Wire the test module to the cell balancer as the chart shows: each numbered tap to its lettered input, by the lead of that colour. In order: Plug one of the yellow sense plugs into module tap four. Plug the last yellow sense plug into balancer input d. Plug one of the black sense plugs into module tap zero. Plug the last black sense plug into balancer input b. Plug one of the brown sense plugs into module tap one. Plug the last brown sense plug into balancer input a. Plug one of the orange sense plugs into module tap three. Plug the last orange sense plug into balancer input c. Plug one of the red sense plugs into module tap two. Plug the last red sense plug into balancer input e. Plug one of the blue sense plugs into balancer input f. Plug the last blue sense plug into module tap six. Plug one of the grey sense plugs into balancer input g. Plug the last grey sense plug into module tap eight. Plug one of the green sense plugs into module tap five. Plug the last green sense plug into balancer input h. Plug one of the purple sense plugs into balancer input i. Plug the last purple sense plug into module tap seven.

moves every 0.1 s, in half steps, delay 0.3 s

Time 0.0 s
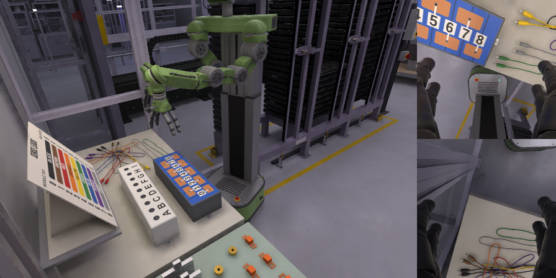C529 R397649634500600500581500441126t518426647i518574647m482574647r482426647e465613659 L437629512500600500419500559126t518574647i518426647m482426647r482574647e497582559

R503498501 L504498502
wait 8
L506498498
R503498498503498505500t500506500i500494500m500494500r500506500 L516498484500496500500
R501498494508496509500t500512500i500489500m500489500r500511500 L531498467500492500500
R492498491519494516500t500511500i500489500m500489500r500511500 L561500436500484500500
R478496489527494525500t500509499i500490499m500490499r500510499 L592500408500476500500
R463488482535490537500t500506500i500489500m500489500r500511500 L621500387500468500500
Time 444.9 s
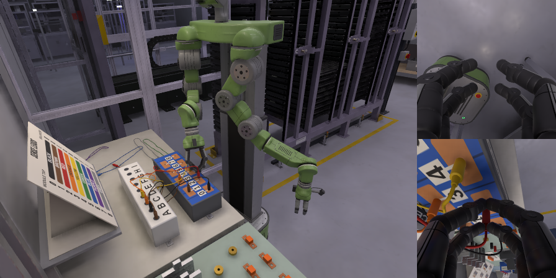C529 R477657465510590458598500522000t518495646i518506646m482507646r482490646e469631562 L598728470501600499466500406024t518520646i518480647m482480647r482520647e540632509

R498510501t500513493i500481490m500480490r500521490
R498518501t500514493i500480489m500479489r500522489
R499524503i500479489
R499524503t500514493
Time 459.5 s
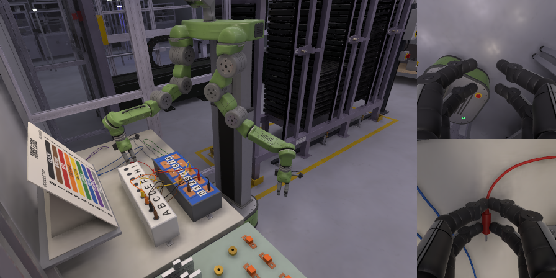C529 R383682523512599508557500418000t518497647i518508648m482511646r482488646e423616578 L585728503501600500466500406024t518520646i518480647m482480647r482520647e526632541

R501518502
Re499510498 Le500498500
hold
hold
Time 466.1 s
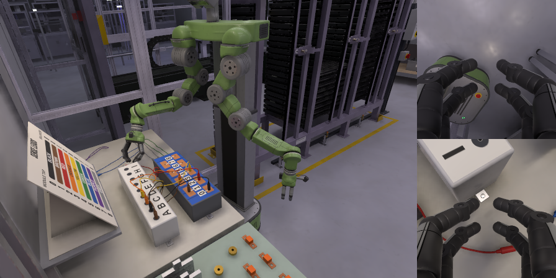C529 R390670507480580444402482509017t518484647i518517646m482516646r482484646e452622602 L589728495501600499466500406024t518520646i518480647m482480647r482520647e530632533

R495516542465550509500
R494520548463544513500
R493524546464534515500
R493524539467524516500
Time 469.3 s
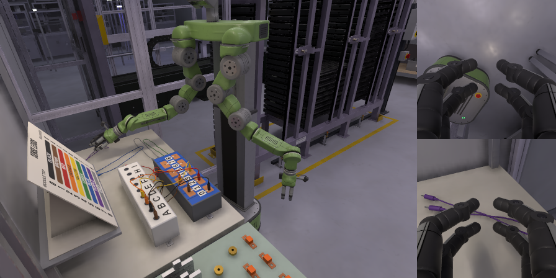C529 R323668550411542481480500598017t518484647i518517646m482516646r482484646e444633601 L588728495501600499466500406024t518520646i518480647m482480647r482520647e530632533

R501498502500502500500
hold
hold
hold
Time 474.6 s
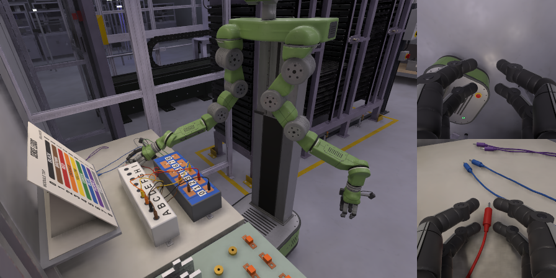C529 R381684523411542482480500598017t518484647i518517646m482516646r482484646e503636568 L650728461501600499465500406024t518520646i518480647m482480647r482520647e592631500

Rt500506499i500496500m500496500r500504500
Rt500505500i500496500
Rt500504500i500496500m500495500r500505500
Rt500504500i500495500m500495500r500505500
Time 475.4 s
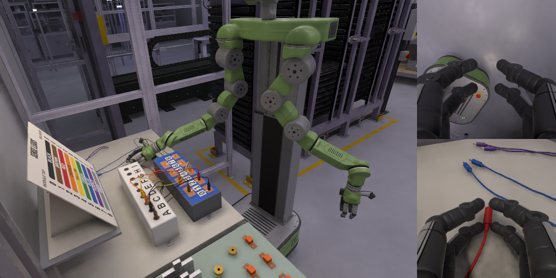C529 R381684524411542482480500598002t518492646i518510646m482512647r482490647e503636568 L650728461501600499465500406024t518520646i518480647m482480647r482520647e592631500

Rt500502499i500496498m500494497r500505497
Rt500502498i500496497m500493497r500506497
hold
R503502501
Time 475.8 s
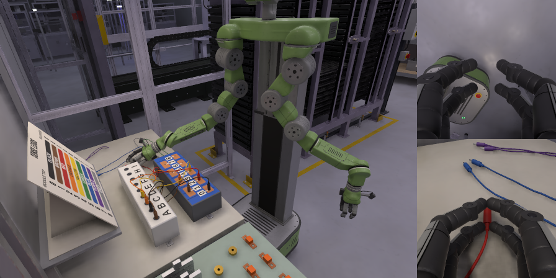C529 R381684523411542482480500598000t518494647i518507647m482511647r482490647e503636568 L650728461501600499465500406024t518520646i518480647m482480647r482520647e592631500

hold
hold
hold
hold
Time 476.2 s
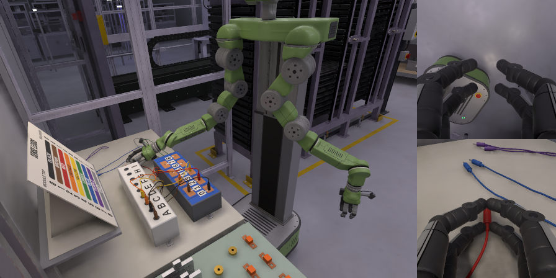C529 R381684523411542482480500598000t518494646i518507646m482511647r482491646e503636568 L650728461501600499465500406024t518520646i518480647m482480647r482520647e592631500

Rt500501500i500497499m500494498r500504499
Rt500498500i500501500m500498499r500500499
Rt500494501i500505501m500502500r500496500
Rt500493500i500507500m500503499r500495500
Ri500506500m500504499r500496500
Rt500497500i500503500m500504500
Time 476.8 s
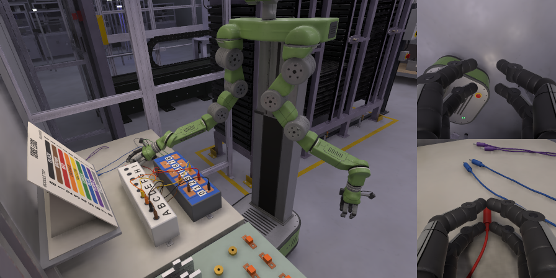C529 R381684523411542482480500598001t518492646i518508646m482511647r482490646e503636568 L650728461501600499465500406024t518520646i518480647m482480647r482520647e592631500

Rr500497501
hold
Rm500502501
R504502502r500497501
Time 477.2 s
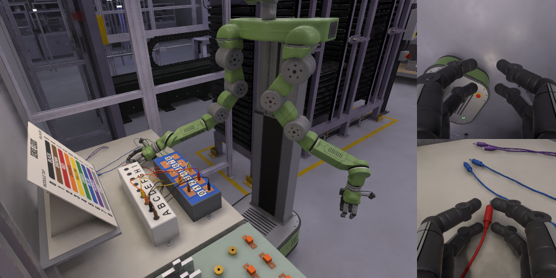C529 R381684523411542482480500598012t518486646i518514646m482514646r482487646e503636568 L650728461501600499465500406024t518520646i518480647m482480647r482520647e592631500

Rt500505500i500496500m500497500r500504500
R504502502m500496500
Rt500505500i500496500m500495500r500505500
Rt500505500i500496500m500496500r500505500
Rt500505500i500496500m500495500r500505500
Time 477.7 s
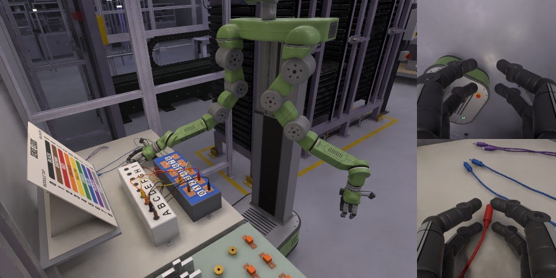C529 R381684523411542482480500598008t518488647i518512646m482514646r482487647e503636568 L650728461501600499465500406024t518520646i518480647m482480647r482520647e592631500

Rt500505500i500495500m500495500r500506500
R501502502502502499500t500505500i500495500m500499500r500506499
Rt500505500i500494500m500500499r500502499
Rt500505499i500493499m500500499
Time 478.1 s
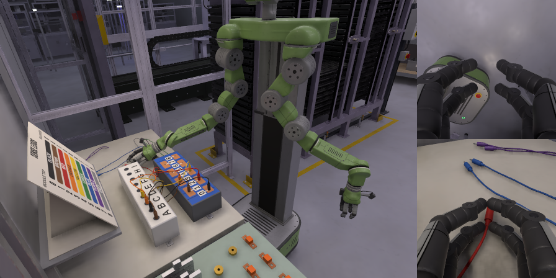C529 R381684523411542482480500598000t518494647i518508647m482510647r482491647e503636568 L650728461501600499465500406024t518520646i518480647m482480647r482520647e592631500

Rt500504498i500495498m500496499r500505498
Rt500507496i500490495m500490497r500510496
Rt500511494i500485492m500485494r500515493
Rt500513494i500481491m500482492r500518492
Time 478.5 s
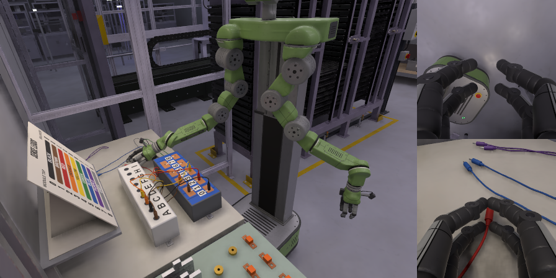C529 R381684523411542483481500598000t518496648i518508649m482511647r482491647e503636568 L650728461501600499465500406024t518520646i518480647m482480647r482520647e592631500

Rt500508497i500488495m500490496r500512496
Rm500490496
Rt500508496r500511495
Rr500511495
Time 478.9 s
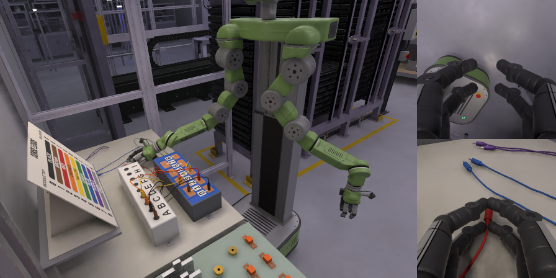C529 R381684523411542483481500598000t518497647i518507648m482509647r482493647e503636568 L650728461501600499465500406024t518520646i518480647m482480647r482520647e592631500

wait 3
Rt500503498i500493496m500494497r500506497
Rt500495499i500501498m500500499r500498499
Rt500490499i500506499m500504499r500494499
Rm500505499r500493499
Ri500505500m500505500r500493500
hold
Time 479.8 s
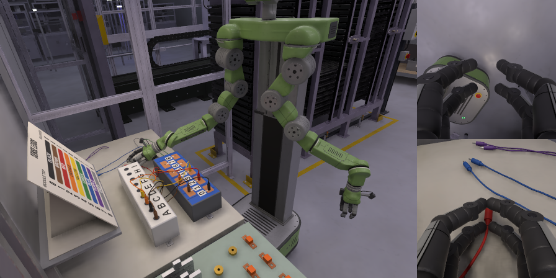C529 R381684523411542483481500598001t518491646i518509646m482510647r482491647e503636568 L650728461501600499465500406024t518520646i518480647m482480647r482520647e592631500

Rm500503501r500495501
Ri500501500m500503501
R501502502
R504502502t500503500i500497500m500498500r500501500
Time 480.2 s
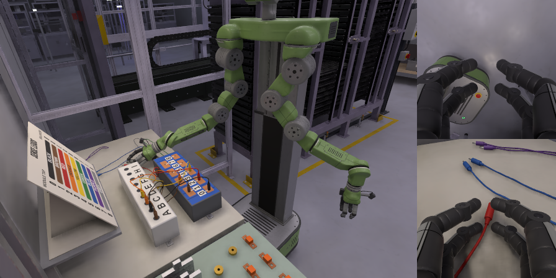C529 R381684523411542483481500598011t518486646i518513646m482514646r482486646e503636568 L650728461501600499465500406024t518520646i518480647m482480647r482520647e592631500

Rt500504500i500495500m500496500r500504500
Rt500504500m500495500
Rt500504500i500495500m500495500r500504500
Rt500504500i500495500m500495500r500504500
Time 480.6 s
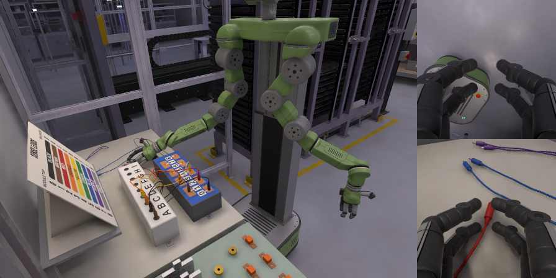C529 R382684524411542483481500598009t518488646i518513647m482514647r482485646e503636568 L650728461501600499465500406024t518520646i518480647m482480647r482520647e592631500

Rt500504500i500495500m500494499r500504500
Rt500504500i500495500m500494499r500504500
Rt500505500i500494499m500494499r500505500
Rt500506499i500493499m500494499r500505500
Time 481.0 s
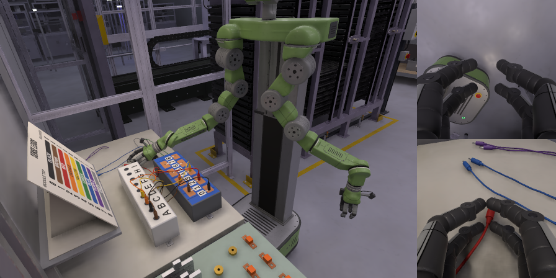C529 R382684524411542483481499598000t518493647i518507647m482510647r482490646e504637568 L650728461501600499465500406024t518520646i518480647m482480647r482520647e592631500

Rt500506499m500493499r500505500
Rt500506499m500493499r500506500
Rm500492499r500507499
Rt500506497i500491496m500492497r500506497
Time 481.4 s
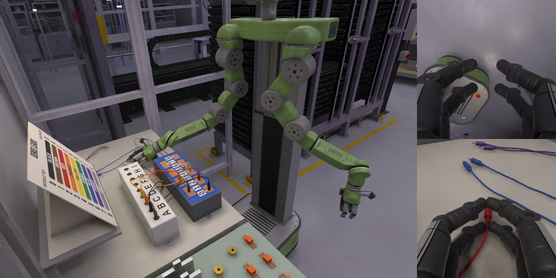C529 R382684524411542483481499598000t518494648i518507649m482509648r482492647e504637568 L650728461501600499465500406024t518520646i518480647m482480647r482520647e592631500

Rt500510495i500485493m500486493r500512494
Rt500514493i500480490m500481490r500517491
Rt500515493i500478489m500479490r500519491
Rr500518491
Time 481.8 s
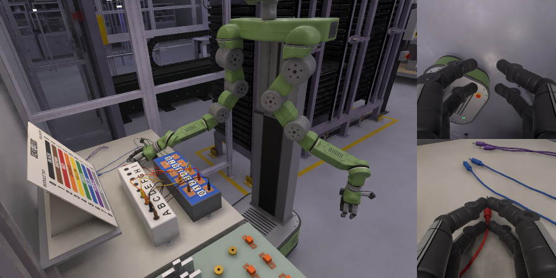C529 R382684524411542483481499598000t518495648i518507649m482509649r482493648e504636568 L650728461501600499465500406024t518520646i518480647m482480647r482520647e592631500

hold
hold
hold
R501500502
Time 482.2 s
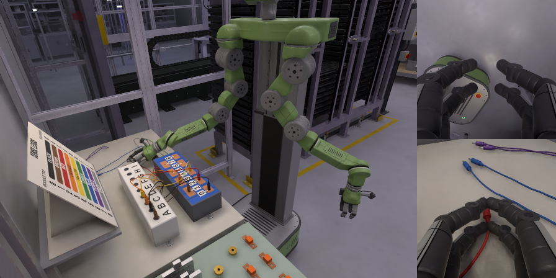C529 R382684524411542483481499598000t518496648i518506649m482507648r482495647e504637568 L650728461501600499465500406024t518520646i518480647m482480647r482520647e592631500

R501498502t500509495i500484492m500486493r500511494
R501492502t500497498i500498496m500499497r500499498
R501486502t500489499i500508498m500508499r500490500
R501472502t500489499i500510499m500510499r500489500
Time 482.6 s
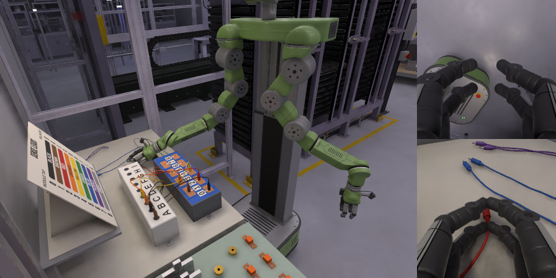C529 R382684524411542483481499598000t518496648i518506649m482507648r482495647e504636568 L650728461501600499465500406024t518520646i518480647m482480647r482520647e592631500

R501466502m500510500r500490500
R500466500i500505500m500505500r500495500
R500472500m500501500r500499500
R501484502
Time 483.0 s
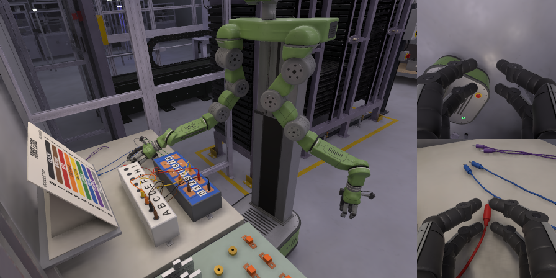C529 R382680524411542483481500598012t518485647i518513647m482514647r482486647e504636568 L650728461501600499465500406024t518520646i518480647m482480647r482520647e592631500

hold
hold
hold
hold
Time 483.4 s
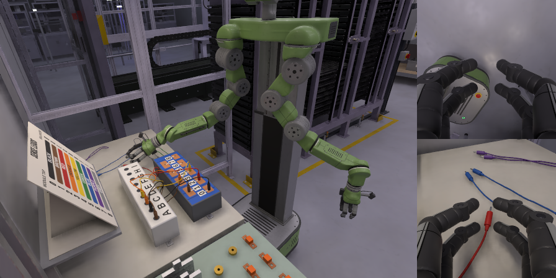C529 R382676524411543483481500598017t518484646i518516647m482517647r482483647e505634569 L650728461501600499465500406024t518520646i518480647m482480647r482520647e592631500

R492500498501504497500
R483500497500508493500
R478500496500508490500
R481502496502508492500
R489500498501506494500
R498500501
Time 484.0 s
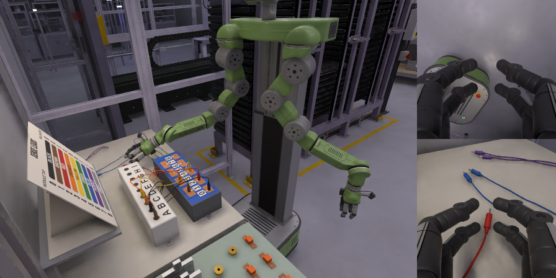C529 R380676523412545486484500599017t518484646i518516647m482517647r482483647e501633567 L650728461501600499465500406024t518520646i518480647m482480647r482520647e592631500

hold
hold
hold
hold
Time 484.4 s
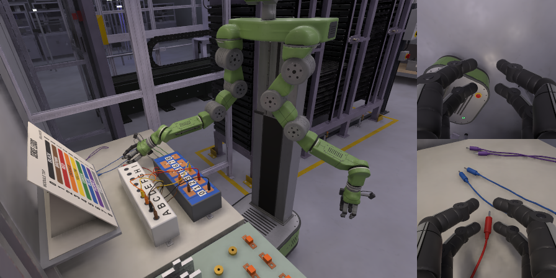C529 R377676523413548489487500599017t518484646i518516647m482517647r482483647e499632565 L649728461501600499465500406024t518520646i518480647m482480647r482520647e592631500

R500510500
R501520502
R503530501
R503534501
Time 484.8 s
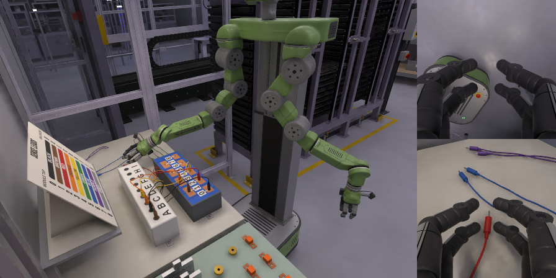C529 R378676523413548489487500599017t518484646i518516647m482517647r482483647e499632565 L650728461501600499465500406024t518520646i518480647m482480647r482520647e592631500

R500526500
R501516502
R501508502
hold
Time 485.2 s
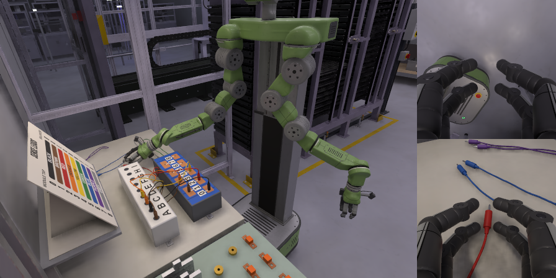C529 R378682523413548489487500599017t518484646i518516647m482517647r482483647e499634565 L650728461501600499465500406024t518520646i518480647m482480647r482520647e592631500

hold
Rt500503500i500497500m500497500r500503500
Rt500505500i500495500m500495500r500505500
hold
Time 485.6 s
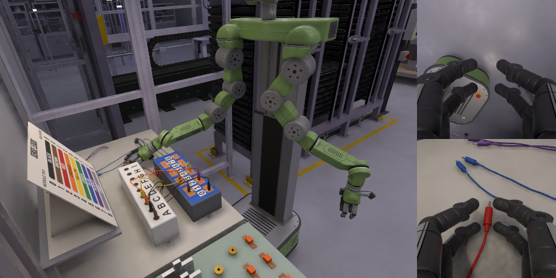C529 R378684523413548489487500599017t518484646i518516647m482517646r482484646e498635565 L650728461501600499465500406024t518520646i518480647m482480647r482520647e592631500

Rt500505500i500495500m500495500r500505500
Rt500505500i500495500m500494500r500505500
Rt500505500i500495500r500505500
Rt500505500i500495500m500494499r500506500
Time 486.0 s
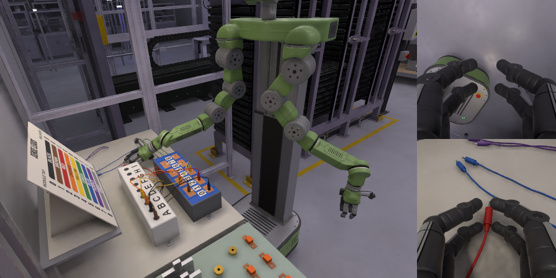C529 R378684523413548489487500599008t518488646i518512647m482514647r482487647e498635565 L650728461501600499465500406024t518520646i518480647m482480647r482520647e592631500

Rt500501499i500497499m500495498r500503498
Rt500504498i500493497m500491496r500508496
Rt500502498i500496497m500493497r500505497
Rt500502499i500497498m500494497
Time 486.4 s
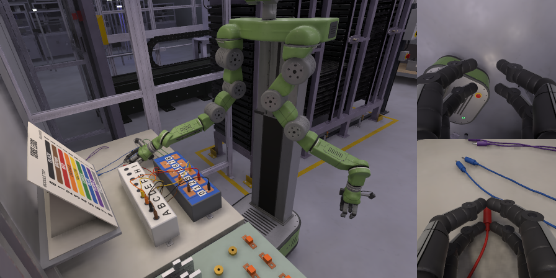C529 R378684523413548489487500599000t518494647i518507647m482511648r482491648e498634565 L650728461501600499465500406024t518520646i518480647m482480647r482520647e592631500

hold
hold
Rm500494498
hold
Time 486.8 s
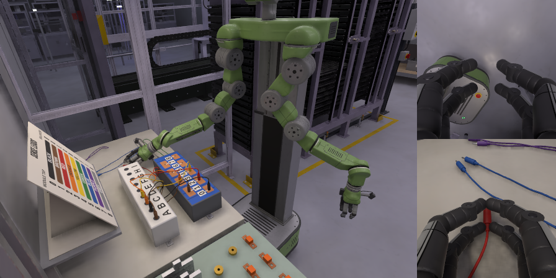C529 R378684523413548489487500599000t518493646i518507646m482511647r482491646e498635565 L650728461501600499465500406024t518520646i518480647m482480647r482520647e592631500

hold
Rt500501499i500498499m500495498r500503498
Rt500497500i500502500m500498499r500500499
Rt500494500i500506500m500502499r500496500
Rt500493501i500507501m500503500r500495501
Rm500504501r500495501
hold
Rr500495501
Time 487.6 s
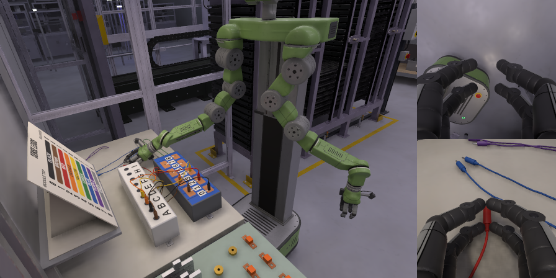C529 R377684523413548489487500599002t518491646i518508646m482511646r482490646e498635565 L650728461501600499465500406024t518520646i518480647m482480647r482520647e592631500

R505504504502500499500m500503501
Rt500505500i500495500m500496501r500504501
R504504502m500495500r500505500
R504504502t500505500i500494500m500494500
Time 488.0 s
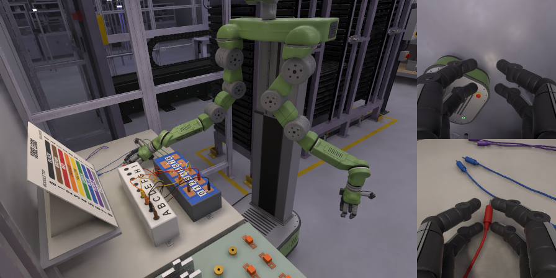C529 R378684523413548489487500599012t518486647i518514647m482513646r482486646e498635565 L650728461501600499465500406024t518520646i518480647m482480647r482520647e592631500

Rt500505500i500494500m500493499r500507499
Rt500505500i500495500
Rt500501500i500498499m500497499r500503499
Rt500505497i500492496m500491496r500510496
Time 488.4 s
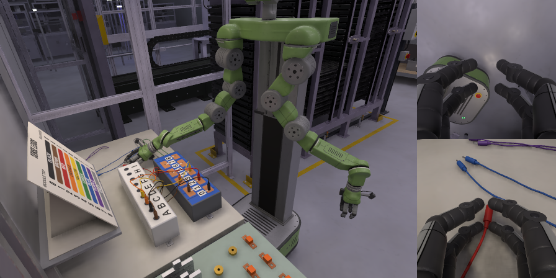C529 R378684523413548489487500599001t518491647i518509647m482509647r482488647e499635565 L650728461501600499465500406024t518520646i518480647m482480647r482520647e592631500

Rt500509496i500486494m500486494r500515494
Rt500510495i500485493m500484492r500517492
Rt500510496m500484493r500517493
hold
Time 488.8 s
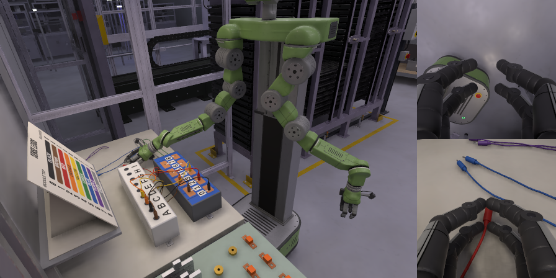C529 R378684523413548489487500599000t518494646i518506647m482507647r482489647e499635565 L650728461501600499465500406024t518520646i518480647m482480647r482520647e592631500

R501502504
R499492503500498500500
R500476500501494497500
R498458501501482494500
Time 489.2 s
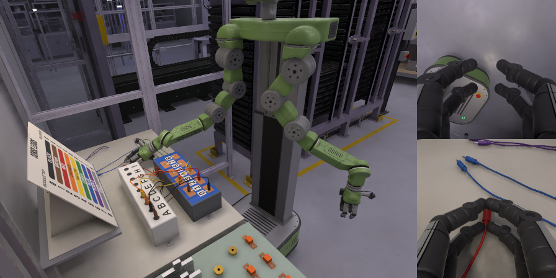C529 R378684523413548489487500599000t518494647i518505647m482506647r482490647e499635565 L650728461501600499465500406024t518520646i518480647m482480647r482520647e592631500

R499450503503470491500
R498450504504460488500
R497452502506452484500
R496456501507446483500
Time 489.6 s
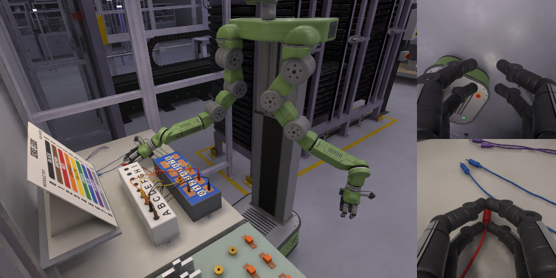C529 R378680523415550484482500598000t518494647i518505647m482507647r482490647e499632566 L649728461501600499465500406024t518520646i518480647m482480647r482520647e592631500

R493458497509442482500
R492460496510440483500
R494462495513440484500
R497466492516440484500
